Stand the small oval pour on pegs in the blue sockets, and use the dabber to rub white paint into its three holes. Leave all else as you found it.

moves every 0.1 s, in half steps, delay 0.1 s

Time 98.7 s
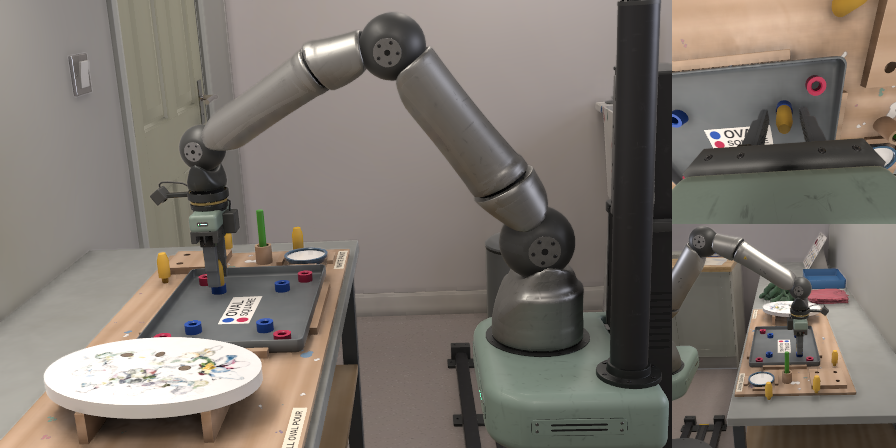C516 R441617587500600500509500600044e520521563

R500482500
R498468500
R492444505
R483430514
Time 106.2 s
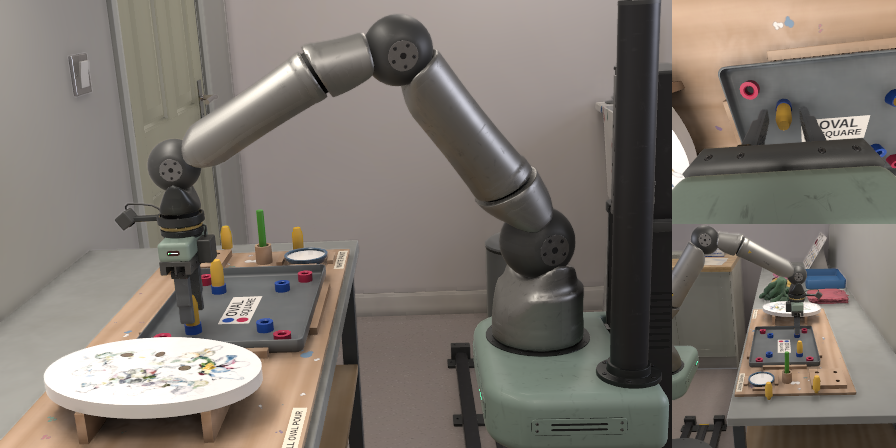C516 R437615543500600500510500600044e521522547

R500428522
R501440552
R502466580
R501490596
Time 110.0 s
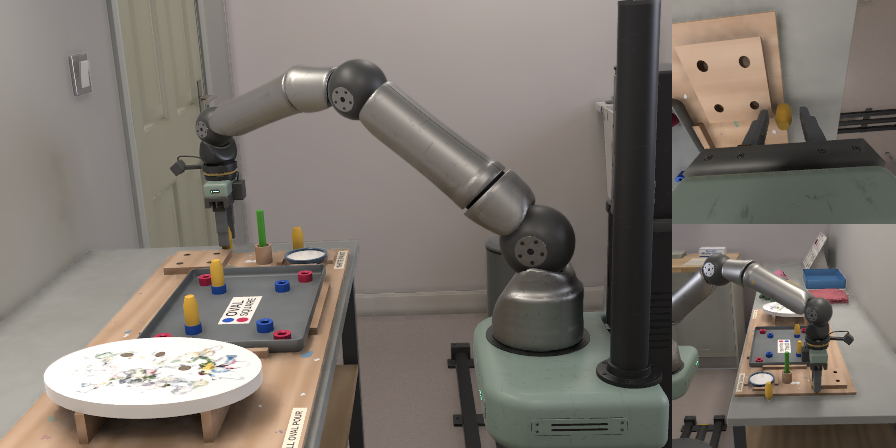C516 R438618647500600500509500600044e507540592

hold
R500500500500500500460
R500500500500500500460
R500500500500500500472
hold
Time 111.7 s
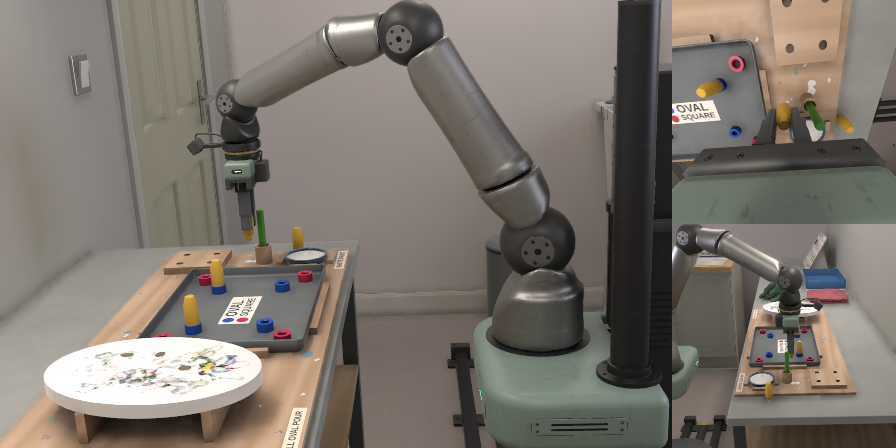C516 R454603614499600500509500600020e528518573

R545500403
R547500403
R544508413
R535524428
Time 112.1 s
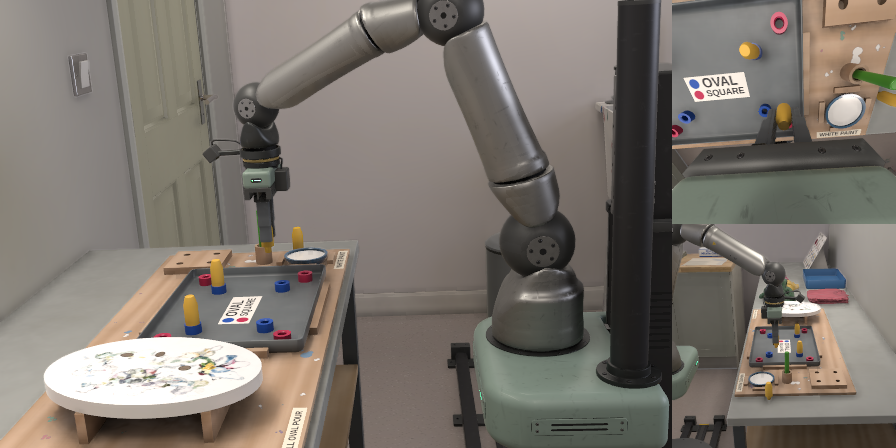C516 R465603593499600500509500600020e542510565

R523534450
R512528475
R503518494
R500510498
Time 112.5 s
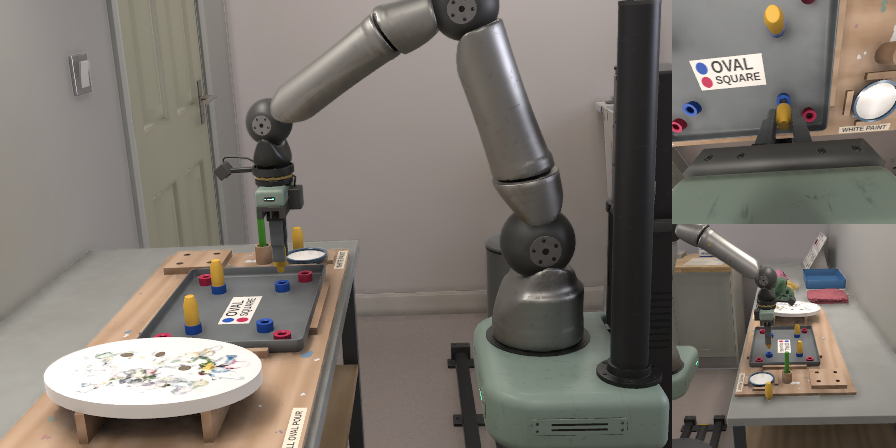C516 R469608584500600500510500600020e547509563

R500504500
R500502500
hold
hold
R500508502
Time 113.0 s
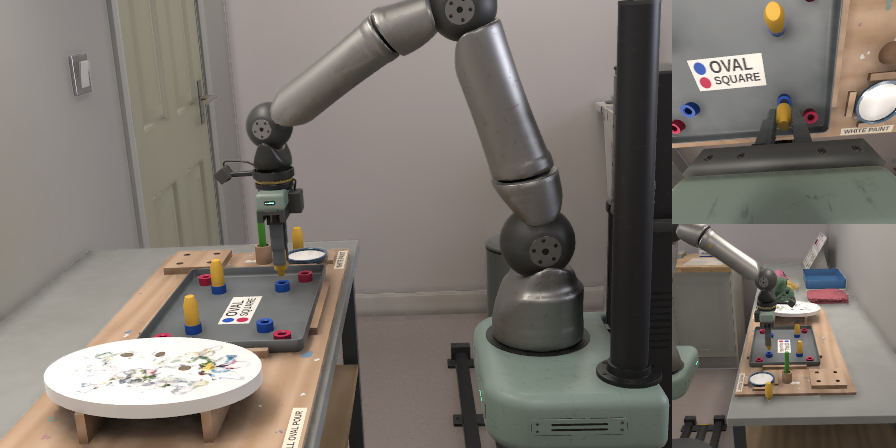C516 R469610584500600500509500600020e547509563

R500518502
R500522500
R500520500
R500520500
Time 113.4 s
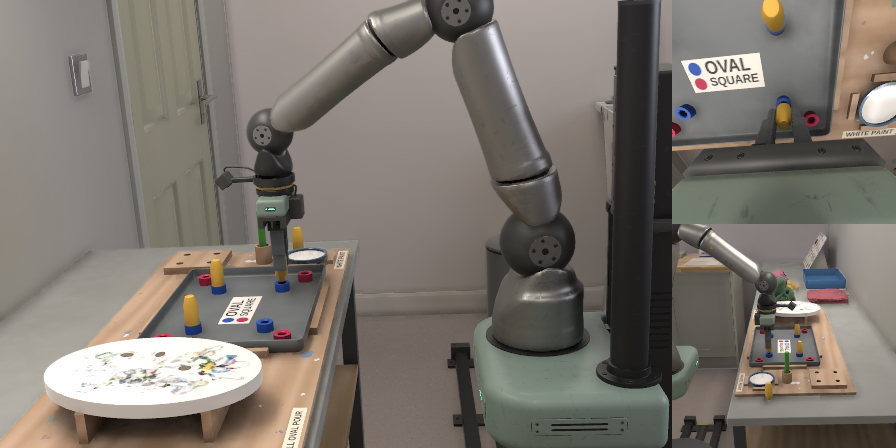C516 R469613584500600500509500600020e545509563

R500520500
R500520500
R500520500
R500516500
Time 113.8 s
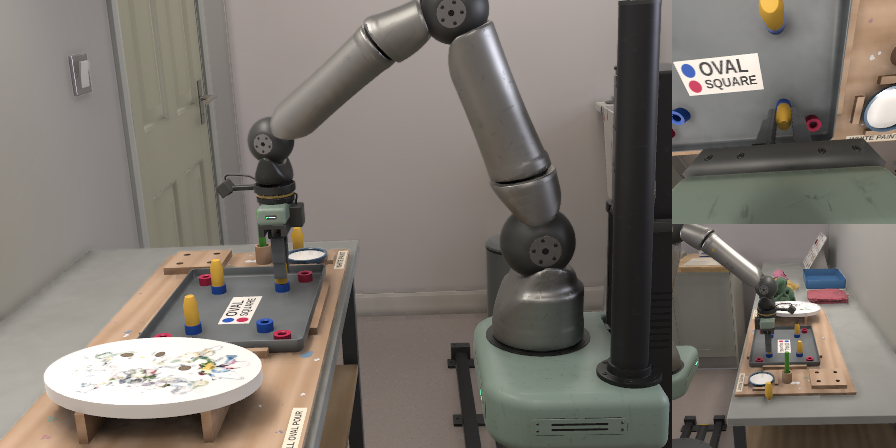C516 R469616584499600500509500600021e543510563

hold
hold
R500510500500500498516
R500504500500500498524
R500502500500500500500
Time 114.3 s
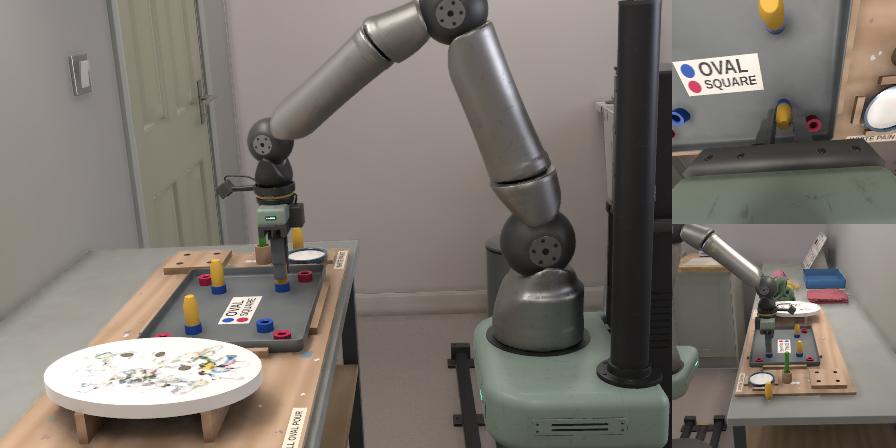C516 R469616584500600500509500600022e543510563

R502494500
R500482500
R500466502
R501440512
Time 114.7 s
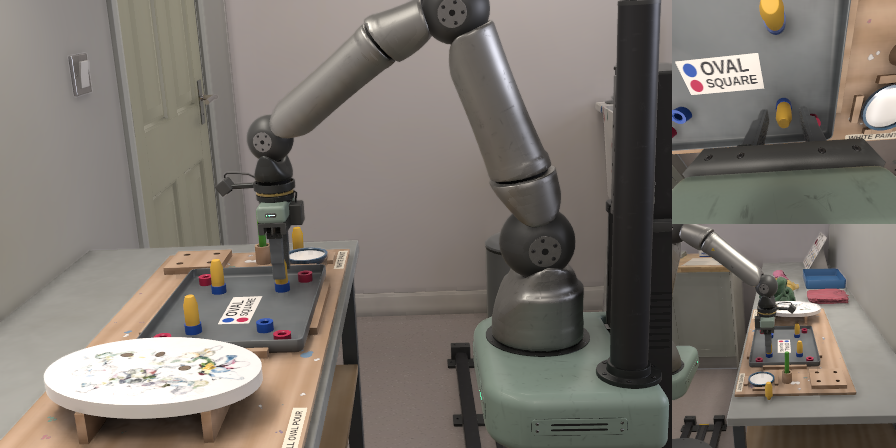C516 R469614584500600500509500600044e544510563

R503426528
R504446560
R507476588
R508496602
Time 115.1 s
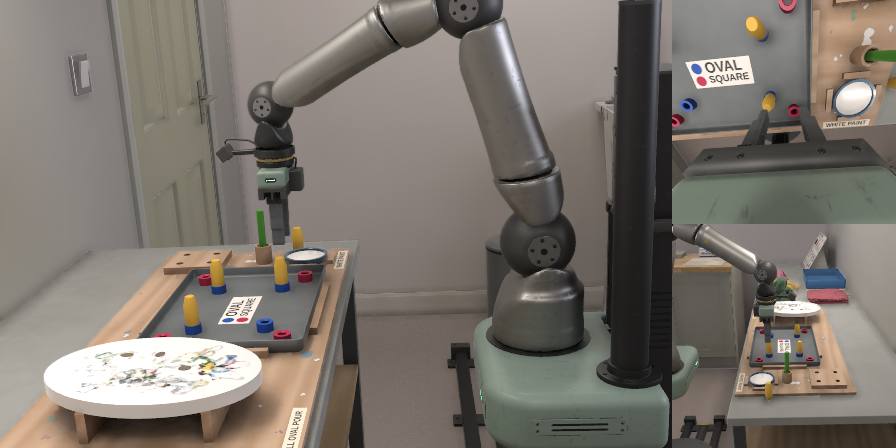C516 R470602594500600500509500600044e549508564

R508504606
R506510608
R507510610
R508510608
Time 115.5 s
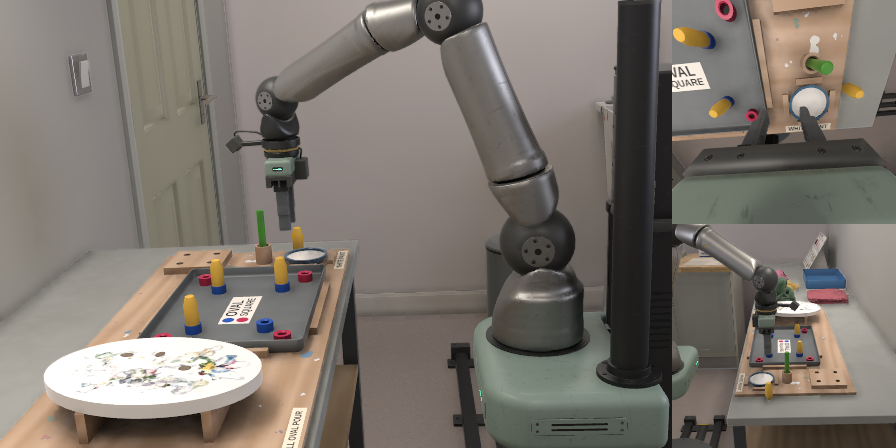C516 R471602614500600500509500600044e543511570

R508510606
R508508600
R506508586
R504506560
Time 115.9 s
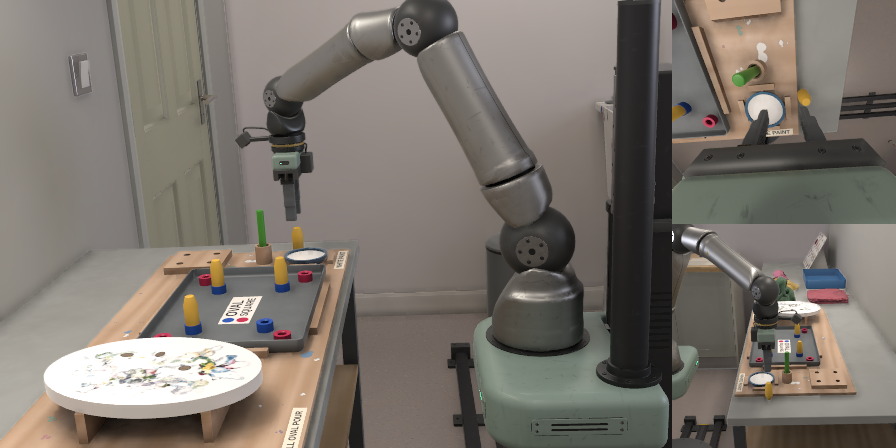C516 R473604640500600500509500600044e534515579

R501504534
R502500516
R501500506
R500500502
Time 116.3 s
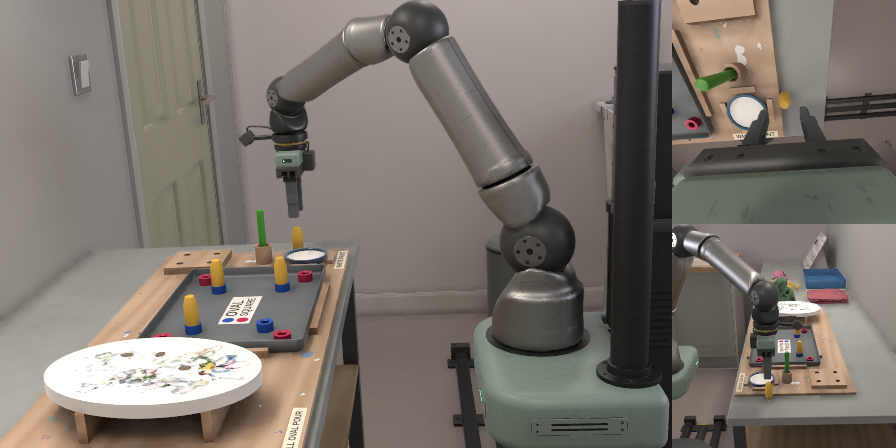C516 R473605647500600500509500600044e531518584

hold
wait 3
R500510500
R500524500e488506497
R500542500
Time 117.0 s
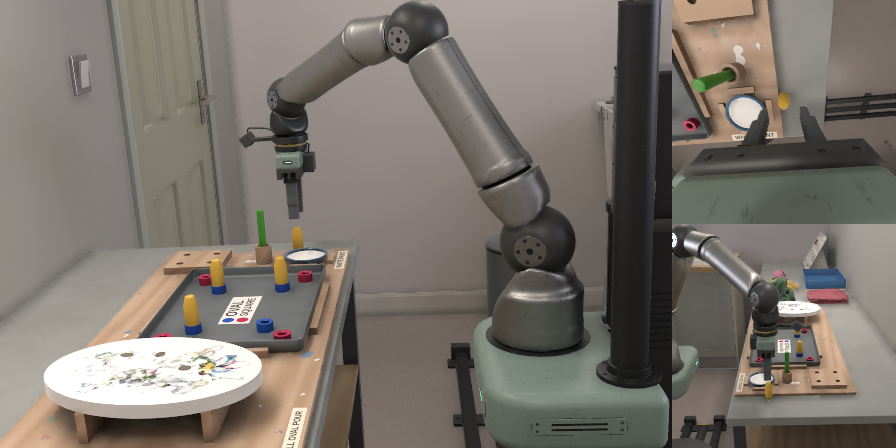C516 R473606647500600500509500600044e531518584

R500552498
R500552500
R500544500
R500530500
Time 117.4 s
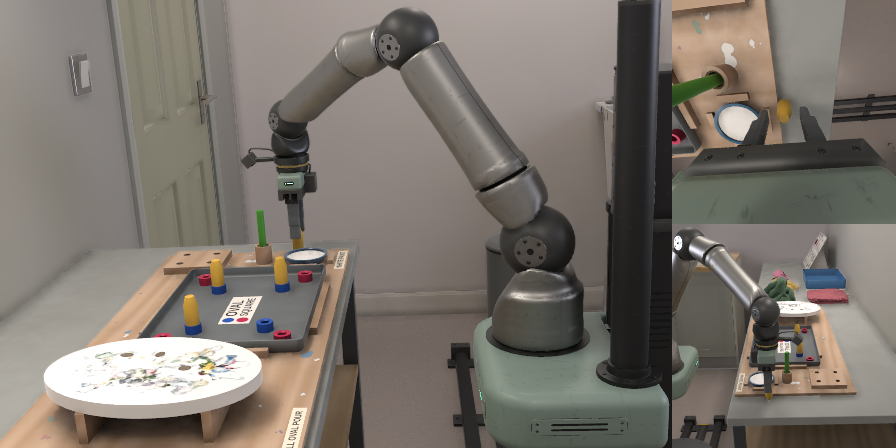C516 R473616647500600500509500600044e527520585

R500518500
hold
hold
hold
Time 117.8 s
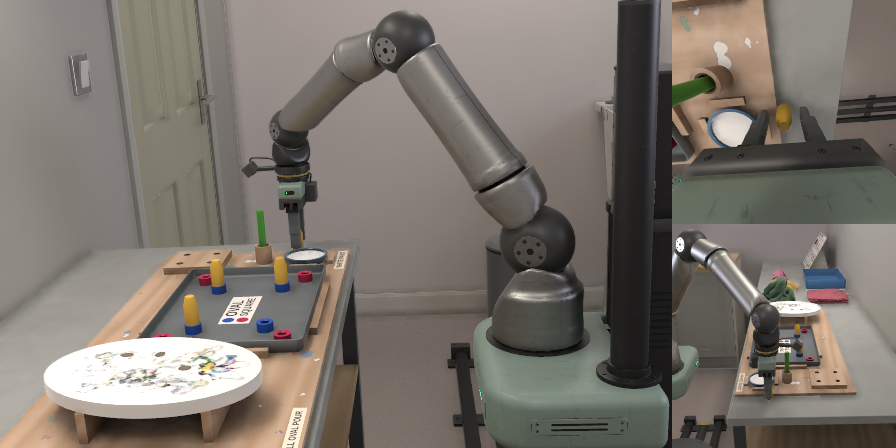C516 R473621647500600500509500600044e526522586

hold
R500500500500500500460
R500500500500500500460
R500500500500500500476
hold
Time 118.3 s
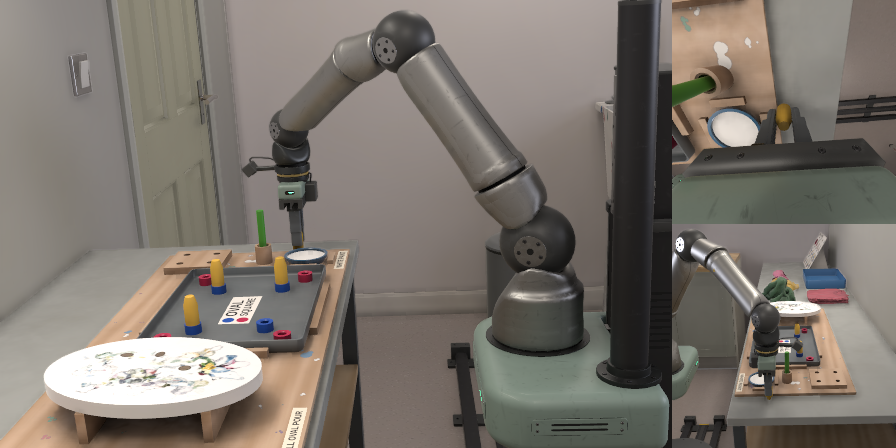C516 R473621647500600500509500600021e526522585

R500498500
R500484500
R500464498
R498440484500496500500
R499428466500490498500
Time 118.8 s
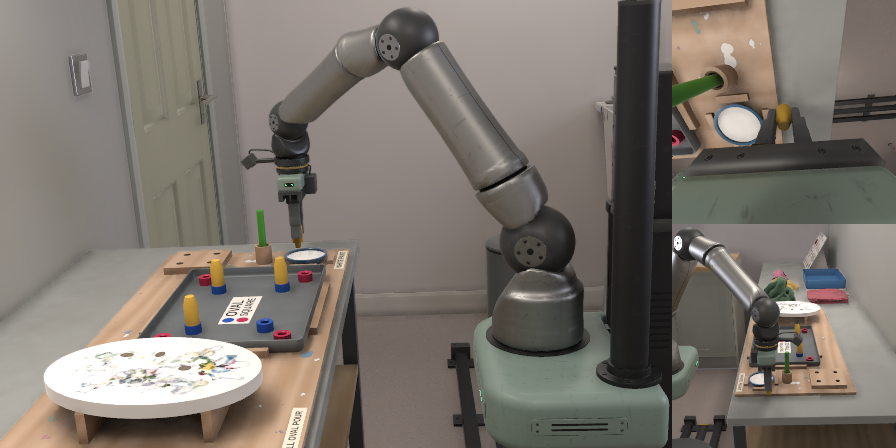C516 R473615647500600500509500600020e527520585

R496438436500484498500
R491462408500480500500
R490476394500476500500
R492482394500474500500
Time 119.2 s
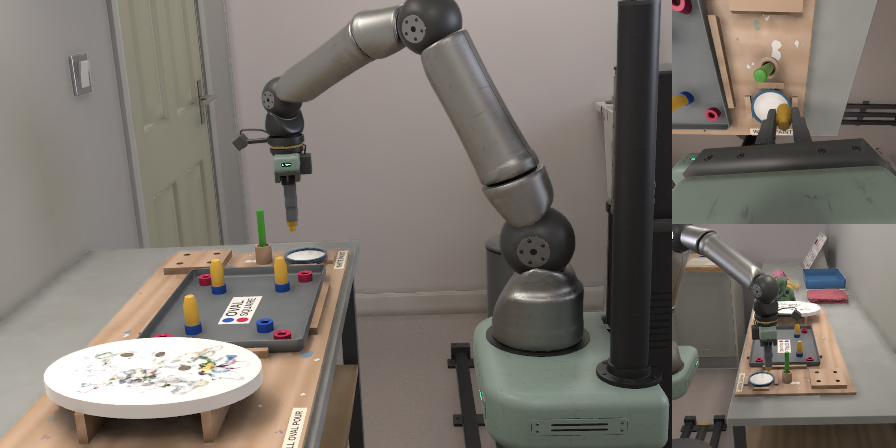C516 R472604631500600501496499600020e536514577

R492486394498474500500
R492486392498476500500
R490486393500476498500
R490486393500474498500
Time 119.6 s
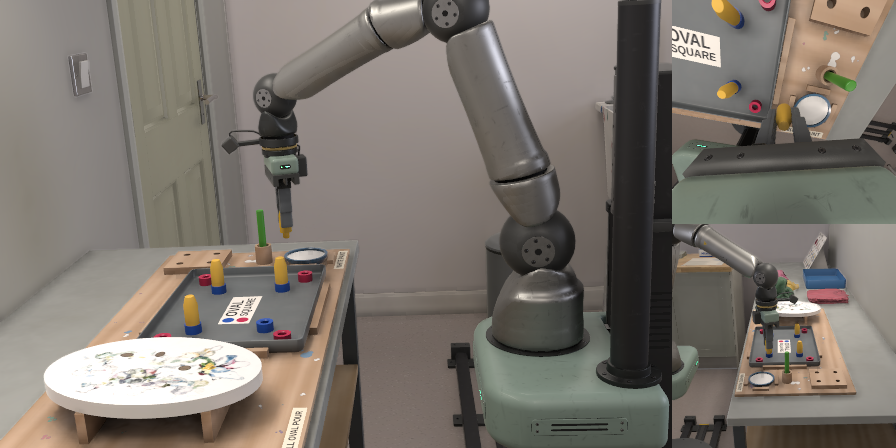C516 R470600607500600500477500597020e545510569

R492486394500474500500
R492486394500476500500
R490484393498474500500
R490486393498474500500
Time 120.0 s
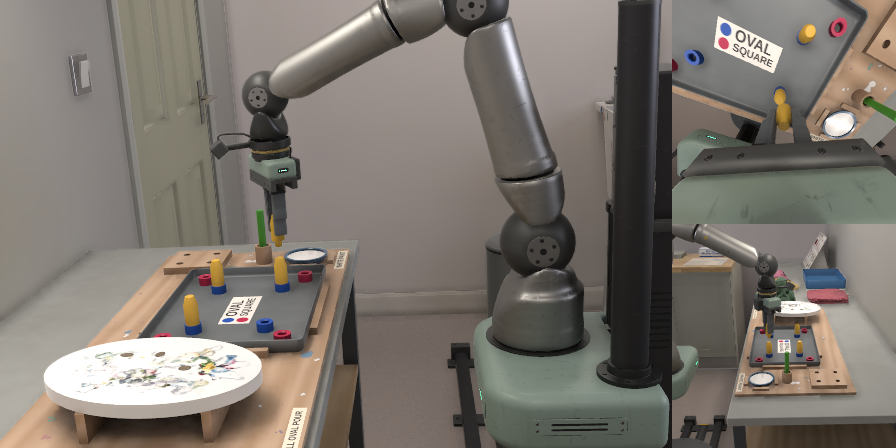C516 R468597583500600501458499591020e551508564

R492486392500476500500
R492486392500476500500
R492486392498474500500
R492490396498474500500
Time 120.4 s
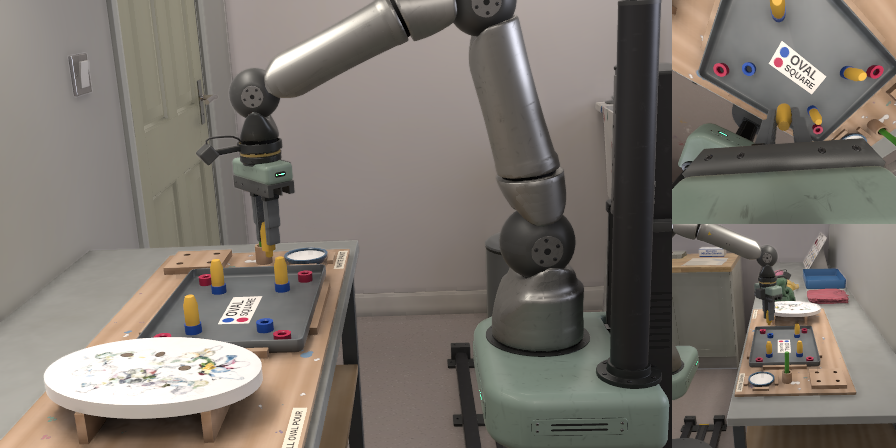C516 R467594559500600501442499581020e553507560

R491512410500478500500
R493538430500484500500
R496560458498490500500
R498572482
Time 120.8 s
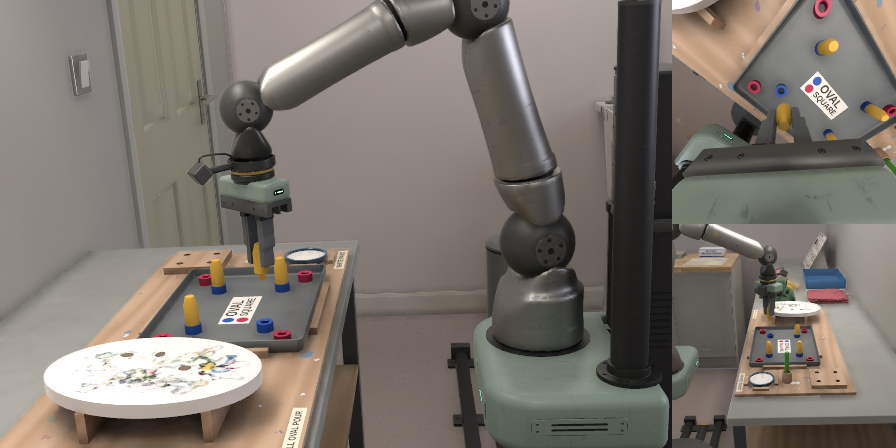C516 R465597543500600501431499572020e550508556

R500558496
R500534500500500500500
R500516500
R500508500
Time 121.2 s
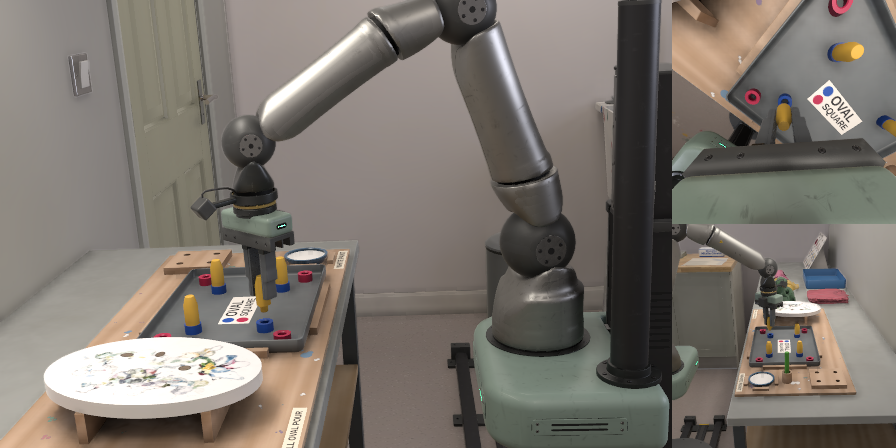C516 R465609540500600500429500571020e545510555

hold
hold
hold
R498508502
R498516502
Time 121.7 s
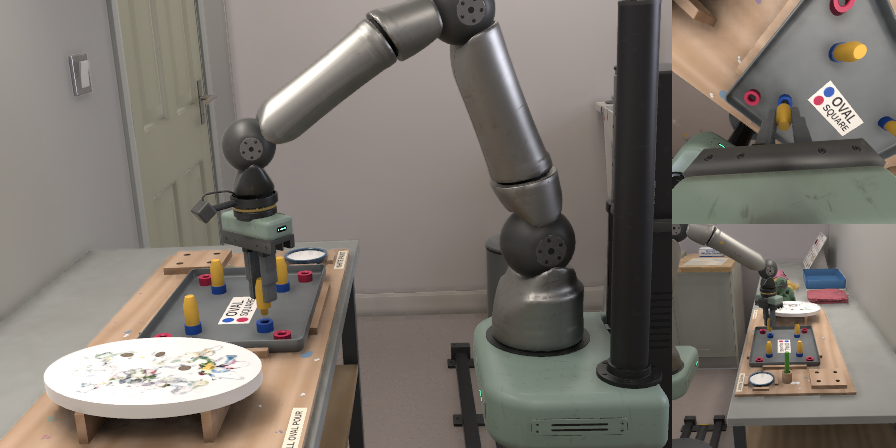C516 R465610540500600500429500571020e544510555

R500520502
R500520502
R500522500
R500522500
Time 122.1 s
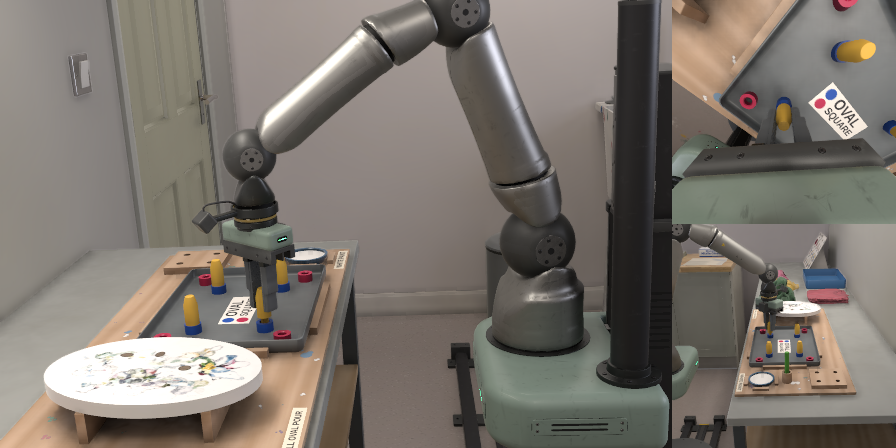C516 R465614541500600500429500571020e542510555

R502522500
R500522500
hold
hold
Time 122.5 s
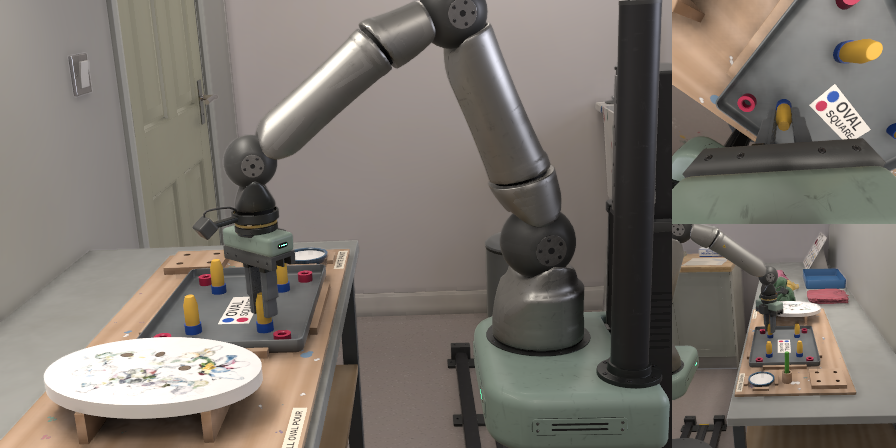C516 R465616541500600500429500571020e541511555

R502510500500500498516
R502504500500500498524
R500500500
R500492500
R498482500
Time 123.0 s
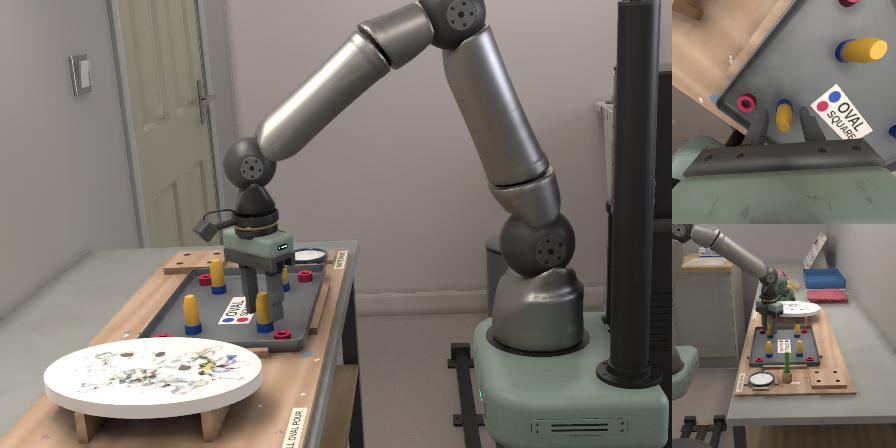C516 R465617541501600500429501571044e541511555

R500464500
R500440498502500502500
R501428494502500504516
R504440480505496512500
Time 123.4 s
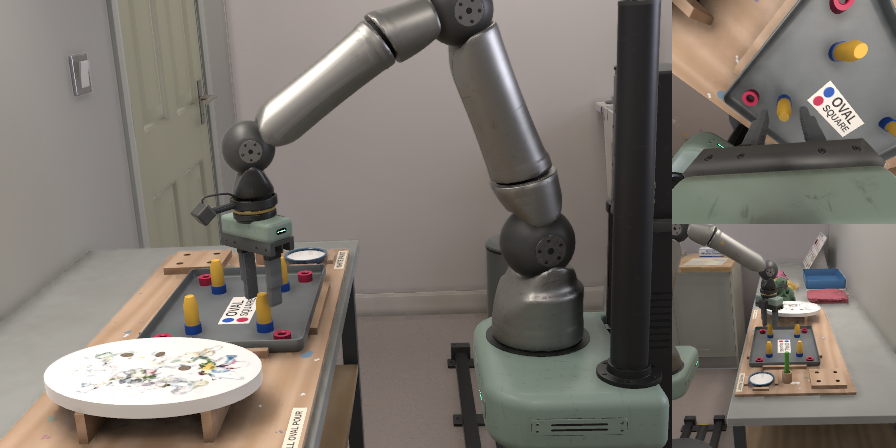C516 R465609541500600500429500571044e545510555

R507464467510494517500
R509484453514492525500
R509496445517490529500
R510500441517488530500
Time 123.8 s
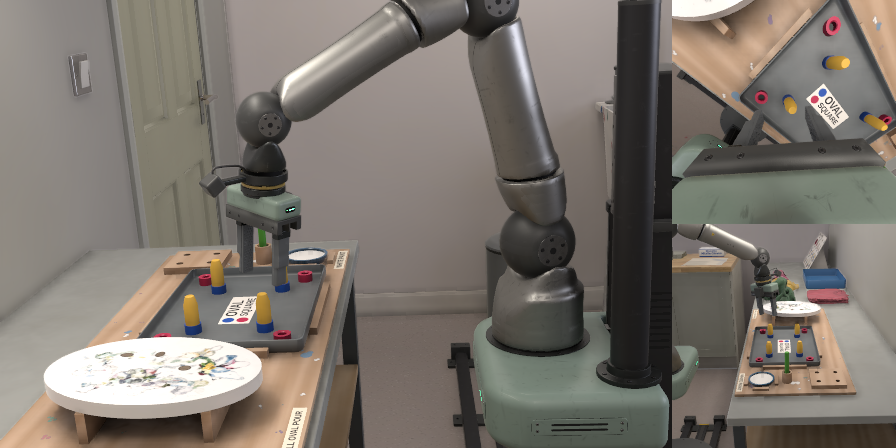C516 R466600534487599507427486567060e554507555

R510500441517488530500
R512500441517490532500
R510500441517490532500
R510498441517488530500
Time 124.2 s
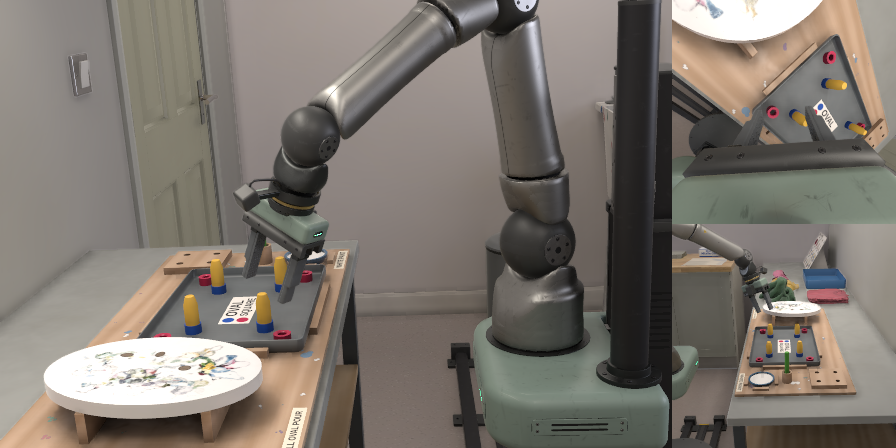C516 R469599522466593516428463559060e560506553

R510498441517488530500
R513498443517490530500
R512496441517490532500
R512496439519490532500
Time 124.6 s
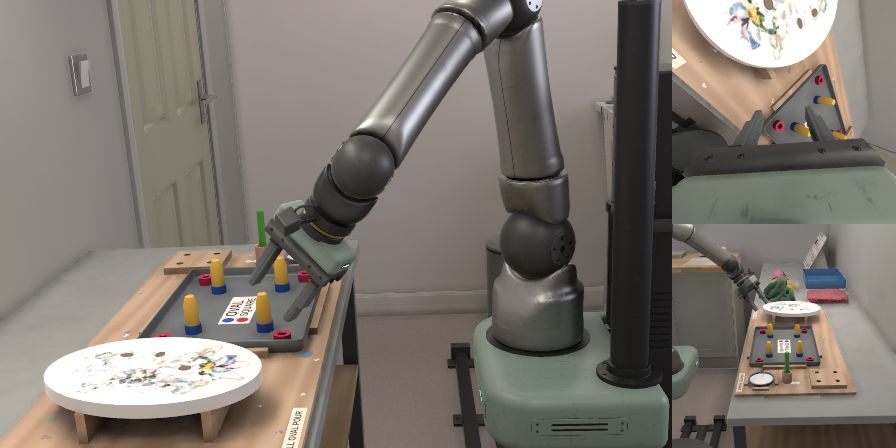C516 R472599508441577524436437545060e560507549

R512496439517490530500
R512494439517488530500
R512494441517488532500
R513496443515490531500
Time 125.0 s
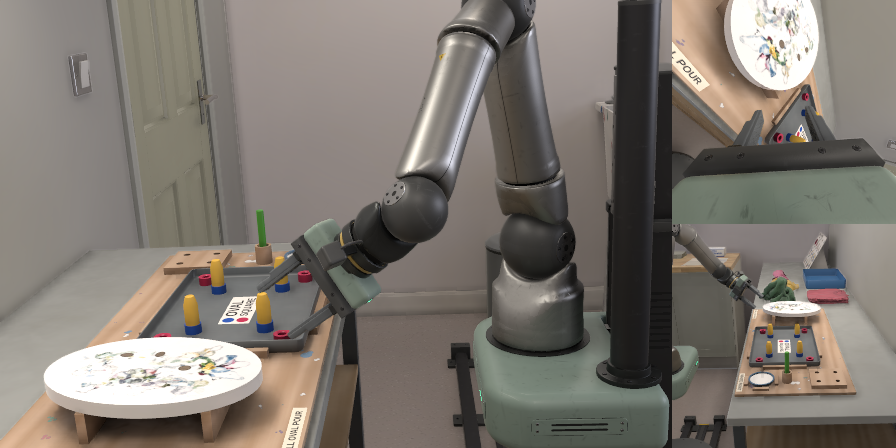C516 R475598494422557528451418530060e555509540

R511496449514492525500
R507496465510494517500e492514461
R504498482505496510500
R503498492502498504500
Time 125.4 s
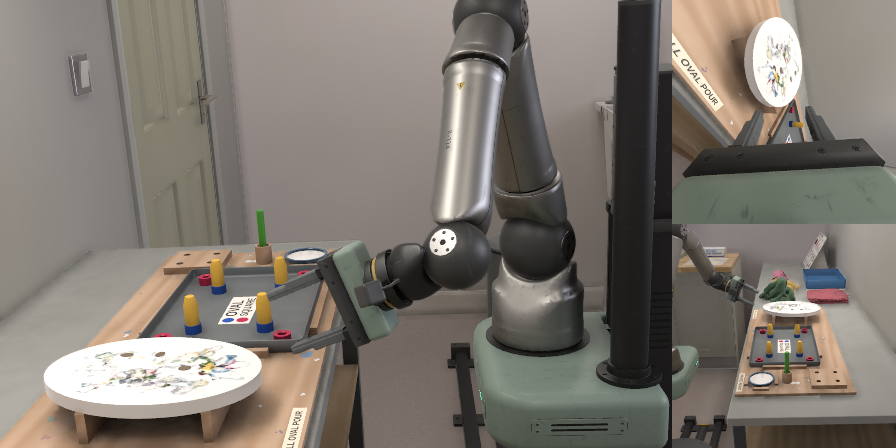C516 R477597483412538527466408519060e551513530

R500500496502500502500
hold
hold
hold
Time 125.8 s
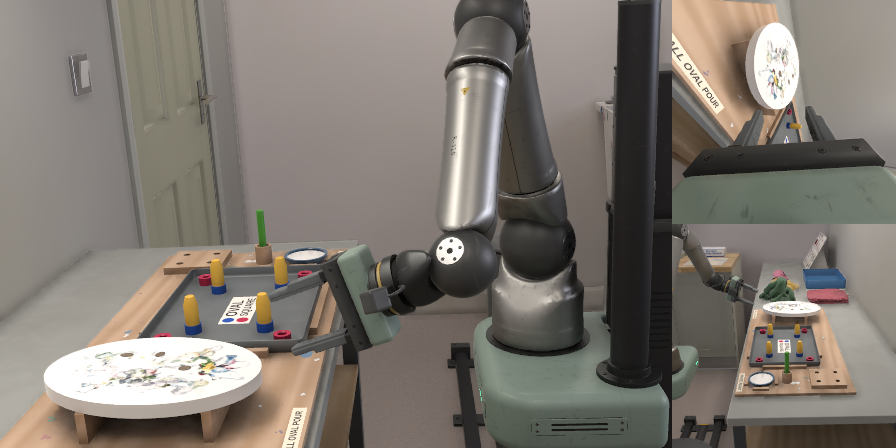C516 R477597482411536527468407517060e551513528

R498508496503498506500
R497516488505496512500
R494528476510494519500
R491536471514494525500
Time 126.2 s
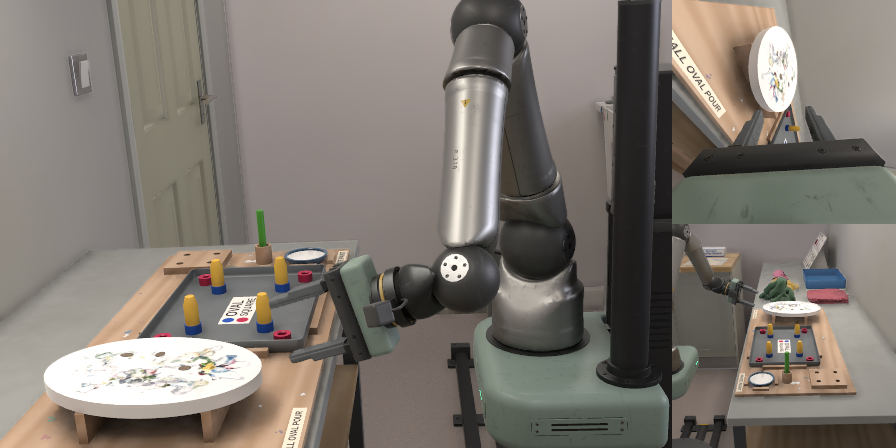C516 R477599480408529526474405514060e549515525

R489538471514494525500
R488532477512494523500
R473524489510494517500
R458516500505496510500
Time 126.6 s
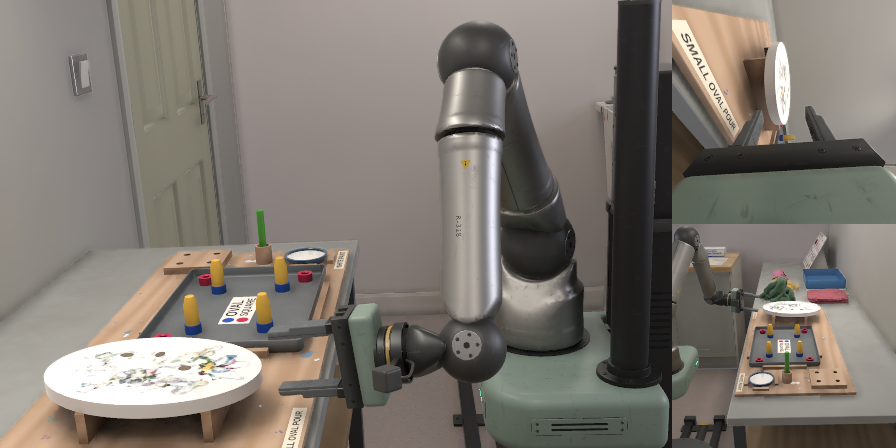C516 R474607475403510524491401503060e543525511

R449508511
R449504511
R461504510
R475502506
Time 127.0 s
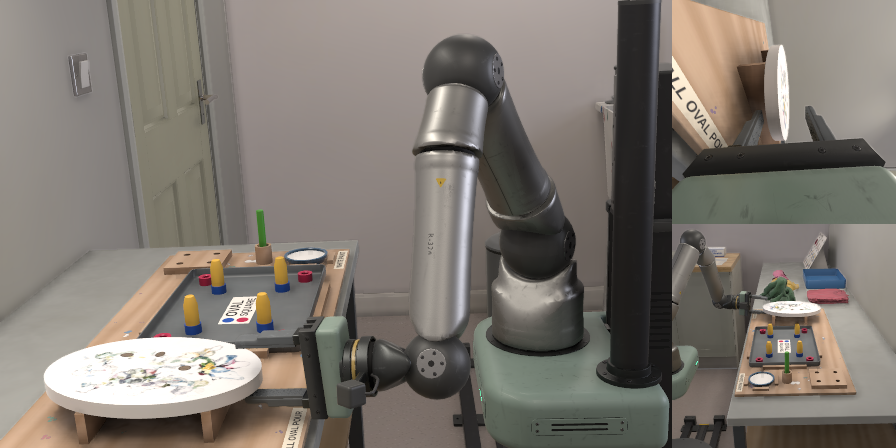C516 R463609476403507523493400502060e538528509

R488500503
hold
hold
R500500500500500500460
R500500500500500500460
